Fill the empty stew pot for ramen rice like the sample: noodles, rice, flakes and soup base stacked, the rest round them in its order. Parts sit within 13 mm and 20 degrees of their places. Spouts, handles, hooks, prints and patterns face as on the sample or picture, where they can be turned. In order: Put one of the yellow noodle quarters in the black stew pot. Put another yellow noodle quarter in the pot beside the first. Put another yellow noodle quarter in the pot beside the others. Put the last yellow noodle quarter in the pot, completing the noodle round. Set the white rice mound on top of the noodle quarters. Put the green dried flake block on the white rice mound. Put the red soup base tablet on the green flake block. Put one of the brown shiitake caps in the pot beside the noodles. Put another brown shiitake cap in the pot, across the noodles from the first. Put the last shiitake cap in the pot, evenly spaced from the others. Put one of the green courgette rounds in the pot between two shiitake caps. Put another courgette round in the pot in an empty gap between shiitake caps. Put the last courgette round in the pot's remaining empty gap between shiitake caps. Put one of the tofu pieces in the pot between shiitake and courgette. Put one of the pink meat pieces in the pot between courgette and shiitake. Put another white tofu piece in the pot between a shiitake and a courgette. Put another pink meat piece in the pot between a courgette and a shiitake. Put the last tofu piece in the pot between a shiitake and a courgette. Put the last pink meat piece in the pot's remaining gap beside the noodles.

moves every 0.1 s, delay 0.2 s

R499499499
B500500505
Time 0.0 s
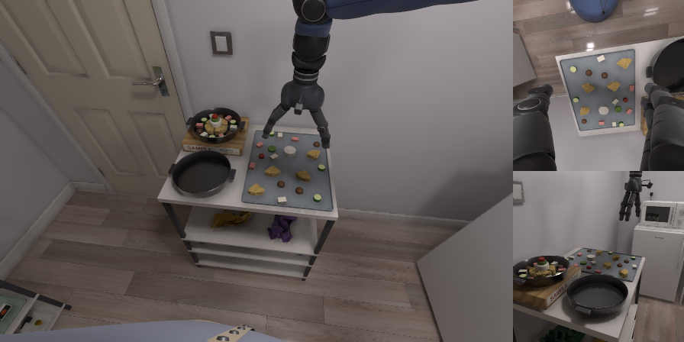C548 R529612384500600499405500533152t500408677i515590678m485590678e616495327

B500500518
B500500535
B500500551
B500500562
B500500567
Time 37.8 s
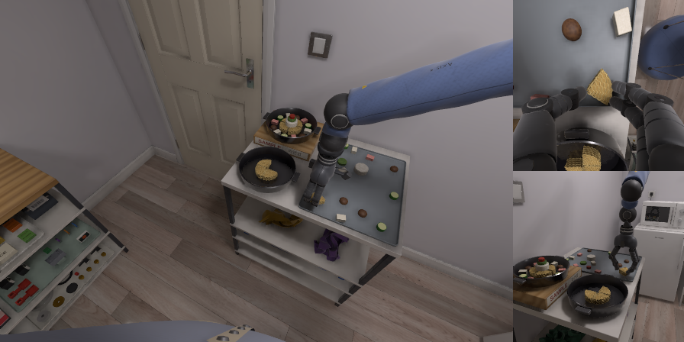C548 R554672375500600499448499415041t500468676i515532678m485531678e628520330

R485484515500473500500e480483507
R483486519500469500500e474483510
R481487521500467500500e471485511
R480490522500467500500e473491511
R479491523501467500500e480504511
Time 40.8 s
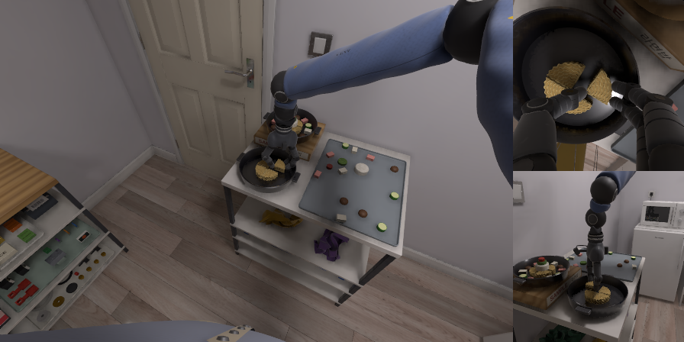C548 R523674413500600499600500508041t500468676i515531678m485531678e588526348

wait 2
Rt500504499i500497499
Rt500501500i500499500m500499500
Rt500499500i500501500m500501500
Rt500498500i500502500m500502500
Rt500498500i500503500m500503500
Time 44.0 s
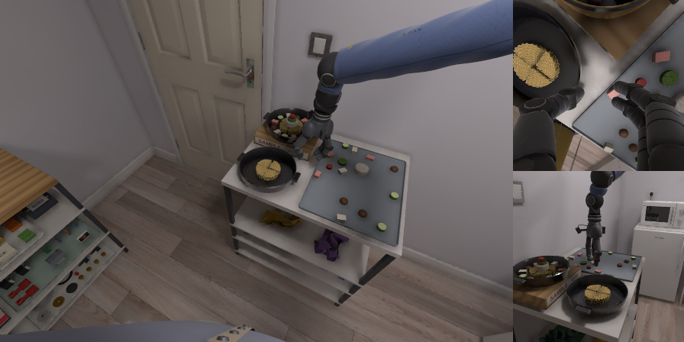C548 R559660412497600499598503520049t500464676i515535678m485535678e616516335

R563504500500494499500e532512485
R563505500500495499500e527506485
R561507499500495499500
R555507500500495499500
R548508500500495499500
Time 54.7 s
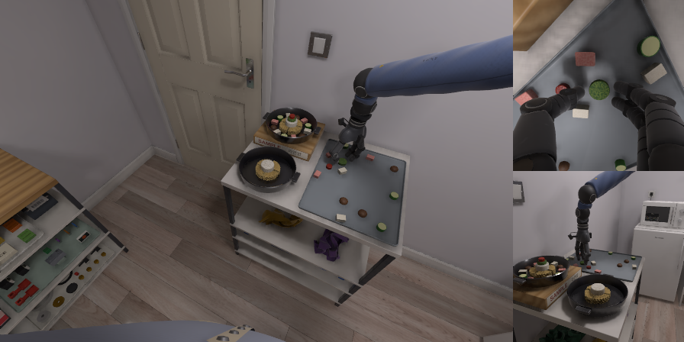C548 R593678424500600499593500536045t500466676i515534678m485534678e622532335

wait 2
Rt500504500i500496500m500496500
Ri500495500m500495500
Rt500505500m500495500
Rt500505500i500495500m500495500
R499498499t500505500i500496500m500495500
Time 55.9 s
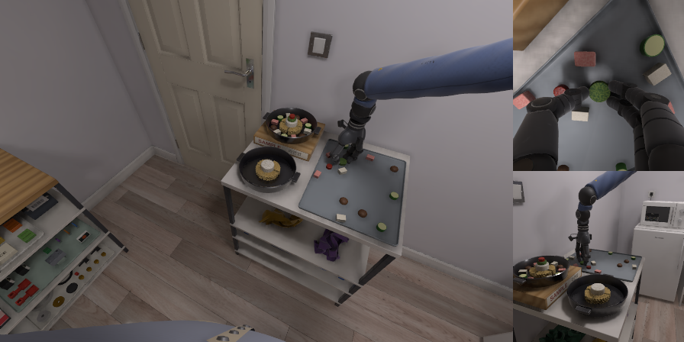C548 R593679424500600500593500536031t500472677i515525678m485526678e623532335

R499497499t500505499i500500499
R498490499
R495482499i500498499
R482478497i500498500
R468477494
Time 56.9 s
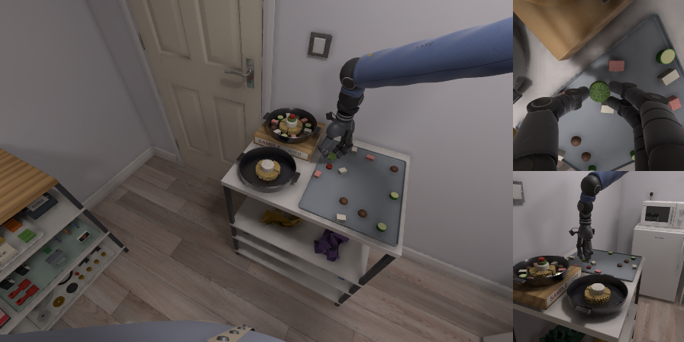C548 R573666421500600500593500536029t500474677i515526678m485525678e616523337

R441490489
R440491489t500505499
R440492489
R440493489e466500512
R441493490m500495499
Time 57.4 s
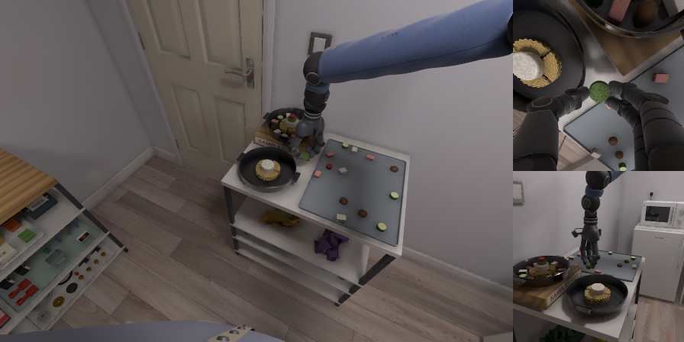C548 R542661416500600500593500536029t500474677i515525678m485525678e602521343

R447494490
R455496492
R466497494
R476498495
R487499497
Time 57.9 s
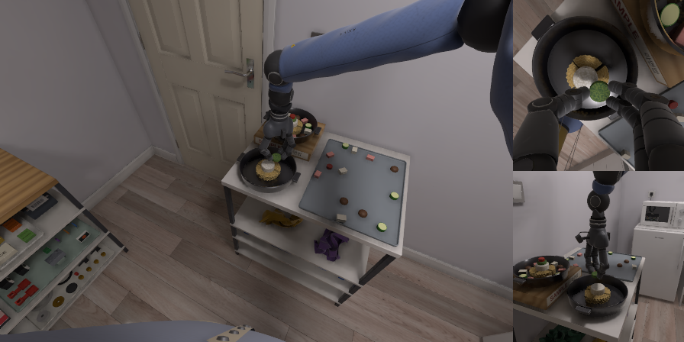C548 R515658411500600500593500536029t500474677i515525678m485525678e587521347

R495499498
hold
hold
R500508501
R500517502
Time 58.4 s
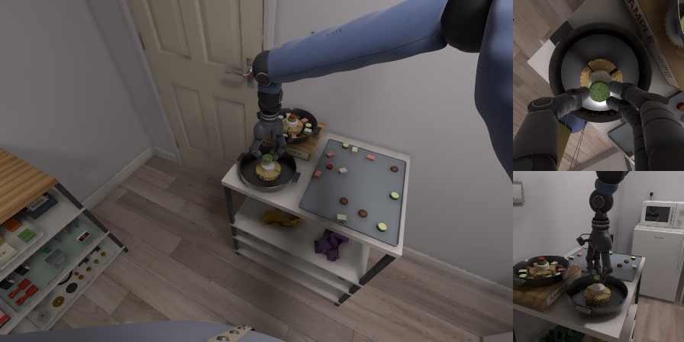C548 R511658410500600500593500536029t500474677i515525678m485525678e585521348

R499518501
R499512500
hold
R499501499
hold
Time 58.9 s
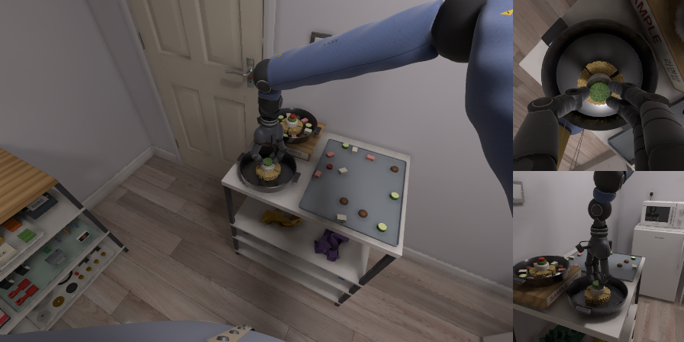C548 R511665411500600499593500536029t500474677i515525678m485525678e584526349

hold
R499499499t500504499m500497499
Rt500501500i500499500m500499500
Rt500499500i500501500m500501500
Rt500498500i500502500m500502500
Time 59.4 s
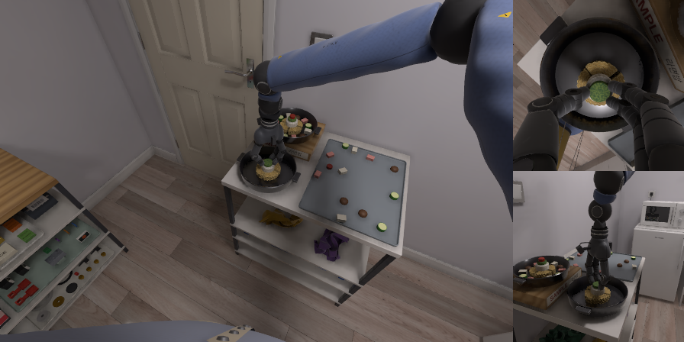C548 R511665411500600500593500536029t500473677i515526678m485525678e584526349

Rt500497500i500504500m500503500
Rt500496500i500505500m500504500
Rt500495500m500505500
hold
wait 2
R499497499
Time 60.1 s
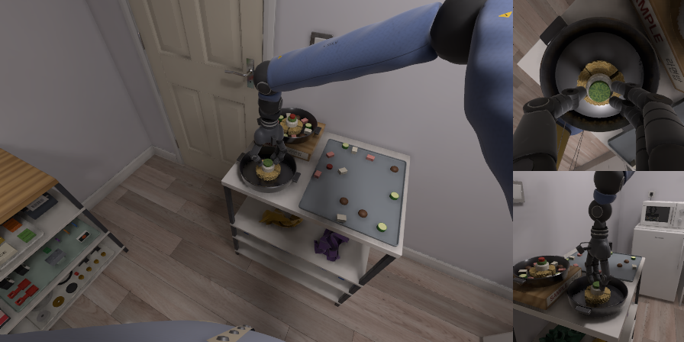C548 R511665411500600500593500536042t500467677i515531678m485532678e584526349

R501490500
R507483500
R523483502
R541487503
R555493505
R562498506
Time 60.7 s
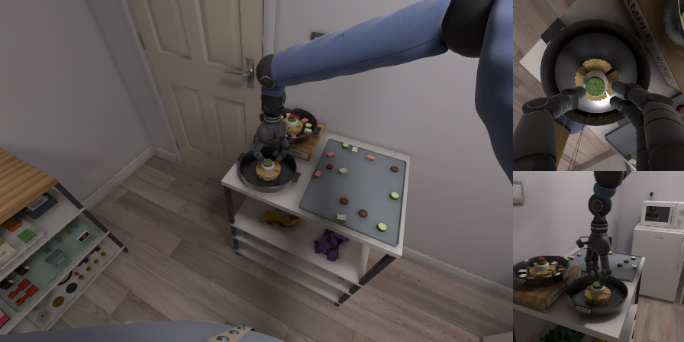C548 R518660412500600500593500536042t500467677i515531678m485532678e592521346

R563502506
R563504506
R563506506
R562508506
R556510505
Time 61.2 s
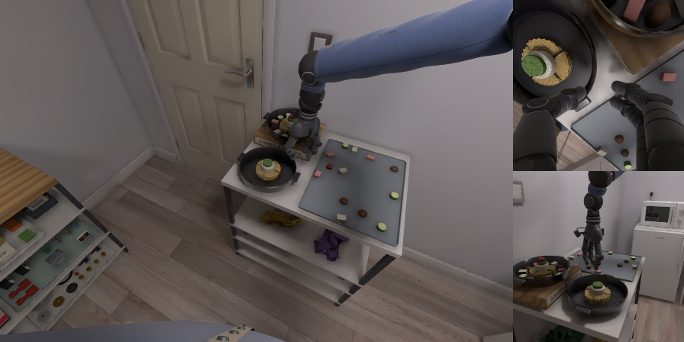C548 R550661415500600500593500536042t500467677i515531678m485532678e611520339

R548510504e517506493
R536509503
R524507501
R511504500
hold
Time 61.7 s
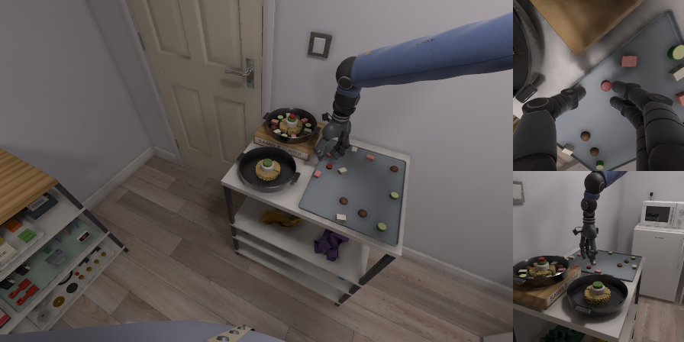C548 R576666417500600499593501536042t500467677i515531678m485532678e621522334

hold
hold
R498509499500499500500t500506499i500495500m500494499
R498519499
R499522498t500505500m500495500
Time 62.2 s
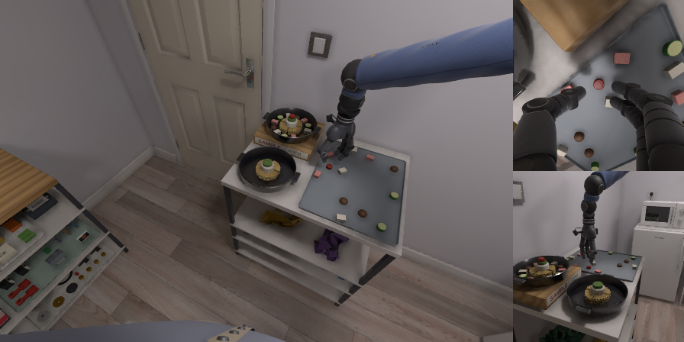C548 R578669418500600500593500537040t500468677i515530678m485531678e621524335

R499518499t500503500m500498500
R498514498t500501500i500499500
R498509499
R499503500
hold
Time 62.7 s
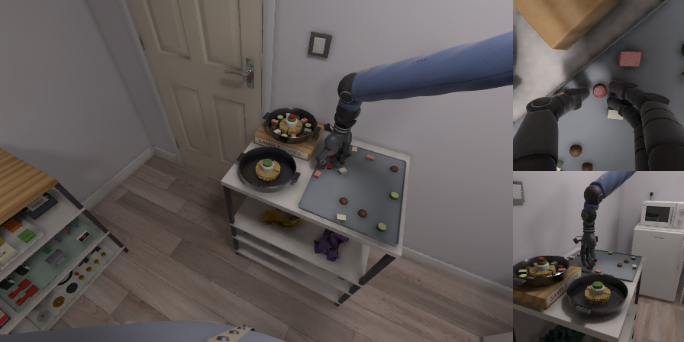C548 R578678417500600499593501537031t500473676i515526678m485526678e621530336

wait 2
Rt500505500i500496500m500495500
hold
Ri500496500
Rt500505500i500496500m500495500
Ri500496500
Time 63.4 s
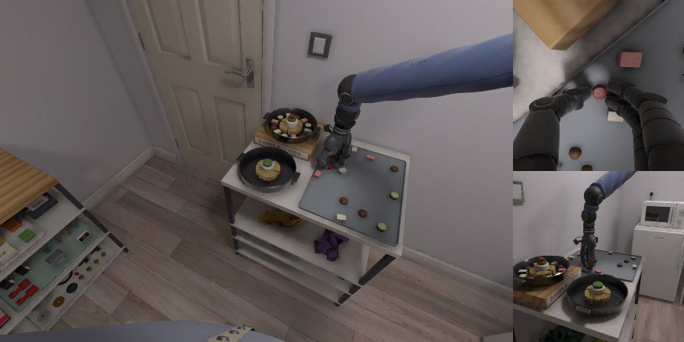C548 R578679417500600499593500537022t500478676i515522678m485522678e621530336

Rt500504500i500496500m500495500
Rt500499500i500496500m500500501
Rt500499500i500495500m500501500
Rt500502499i500499500m500498499
Rt500506498i500499499m500496498
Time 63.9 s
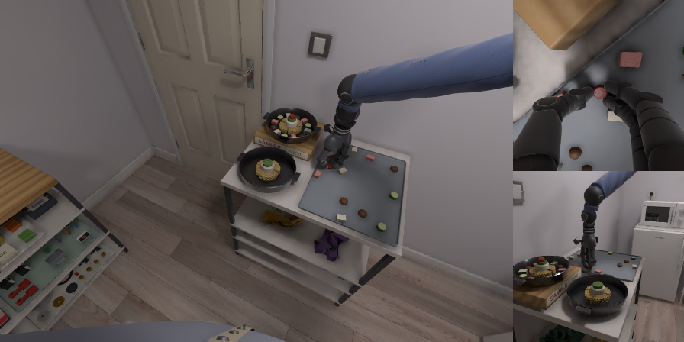C548 R578679417500600499593500537016t500479677i515517678m485519679e621530336

R498495499i500500499m500497499
R498487499t500504499
R491478499
R479473497i500498499m500497499
R465473496i500497499
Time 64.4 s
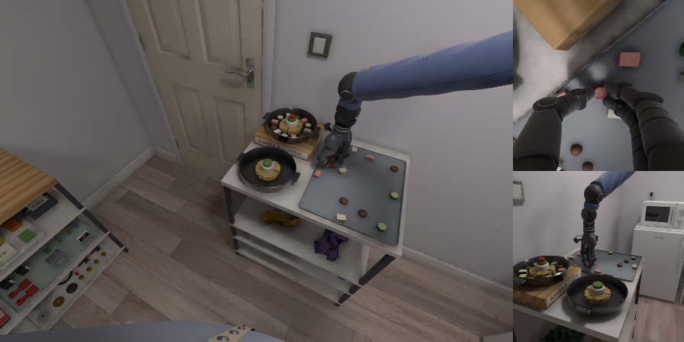C548 R576674417500600500593500537014t500481676i515519678m485518678e621527335

R454475495
R447477494
R444481494
R443484493
R442486493
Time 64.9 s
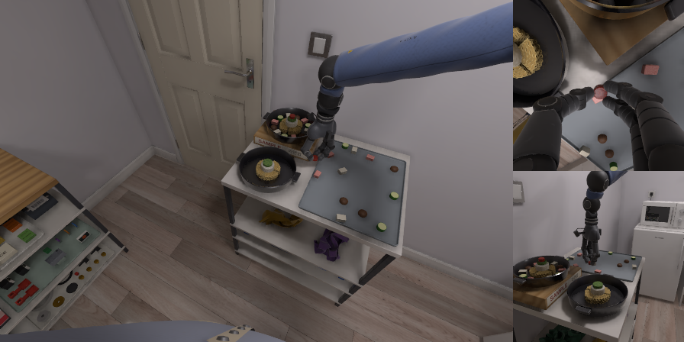C548 R553662415500600500593500537014t500481676i515518678m485518678e611520339

R442488494
R442489494
R445491494
R451493494
R461495495
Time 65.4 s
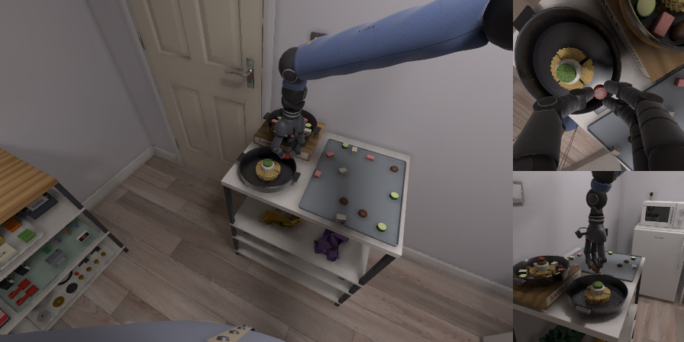C548 R523656412500600500593500537014t500481676i515518678m485518678e594519345

R471496497
R482497498
R492499498
hold
hold
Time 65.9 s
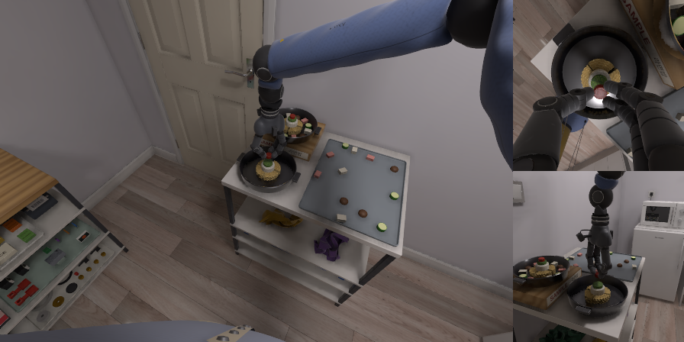C548 R510655411500600500593500537014t500481676i515518678m485518678e585519347

hold
hold
R498508500
R498517501
R498519501
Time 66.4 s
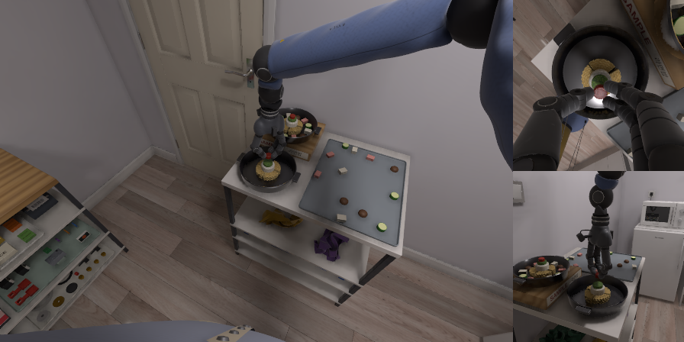C548 R511656411500600500593500537014t500481676i515518678m485518678e585520348

R499513501
R499505500
hold
R499499498
hold
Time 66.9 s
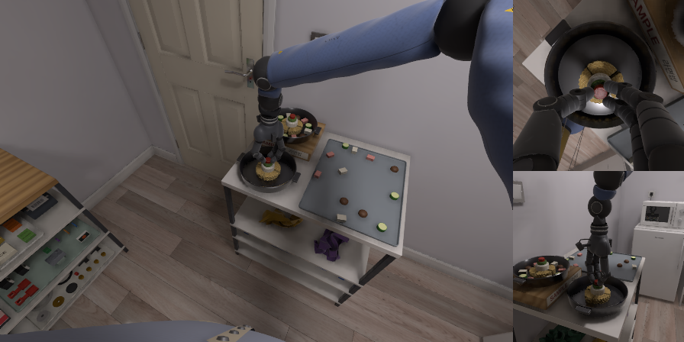C548 R510662411500600499593500537014t500481676i515518678m485518678e584524349

hold
hold
Rt500502500i500499500m500498500
Rt500501500i500499500m500500501
Rt500498500i500502500m500502500
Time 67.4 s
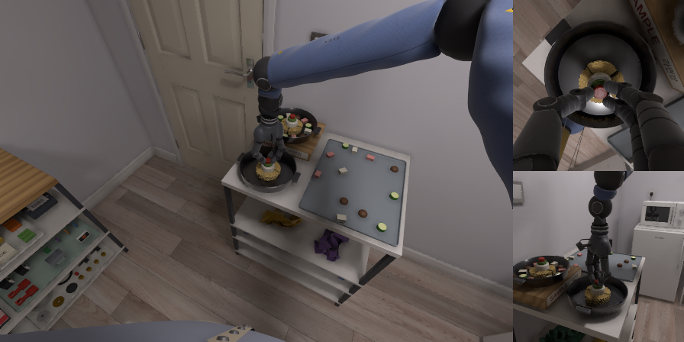C548 R510663411500600500593500537015t500481677i515518678m485518678e584524349

Rt500497500i500503500m500503500
Rt500496500i500504500m500504500
Rt500496500m500504500
Rt500497500i500502500
Ri500502500
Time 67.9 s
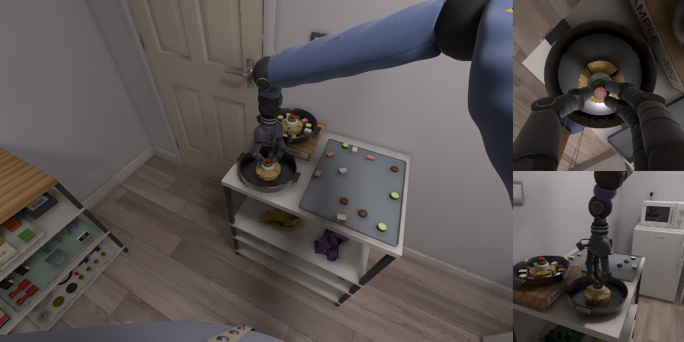C548 R510663411500600500593500537024t500476677i515522678m485523678e584524349

Rt500499500
hold
R499495499
R500489499
R506486496500503500500
R517487490500508500500
R526490486500513500500e527495492
